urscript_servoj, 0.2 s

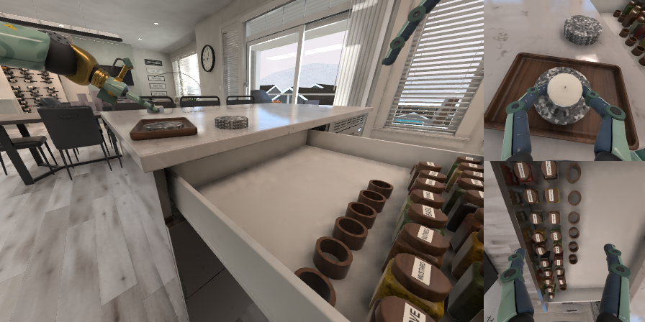R joints 94 4 -65 93 90 -115 -2, 352 66 268, 0 0 -100, 0 100 0, 83, tips 0 -50 96, 0 49 97. L joints 103 133 -97 98 -50 55 -151, 214 521 197, 80 -17 -58, -21 -98 0, 32, tips 0 22 97, 0 -21 97. Torso joints 340. Camera 96 71 229, 62 69 -38, 74 -67 0
servoj([1.6430, 0.0705, -1.1273, 1.6205, 1.5636, -2.0089, -0.0286]) # right
rq_move(0) # right
set_thumb([0.000, -0.050, 0.096]) # right
set_index([0.000, 0.049, 0.097]) # right
servoj([1.8025, 2.3135, -1.6944, 1.7135, -0.8648, 0.9602, -2.6414]) # left
rq_move(156) # left
set_thumb([0.000, 0.022, 0.097]) # left
set_index([0.000, -0.021, 0.097]) # left
set_torso([0.340])

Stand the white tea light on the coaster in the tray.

servoj([1.8185, 2.3023, -1.7319, 1.7067, -0.8683, 0.9354, -2.6582]) # left
rq_move(201) # left
set_thumb([0.000, 0.009, 0.093]) # left
set_index([0.000, -0.003, 0.092]) # left
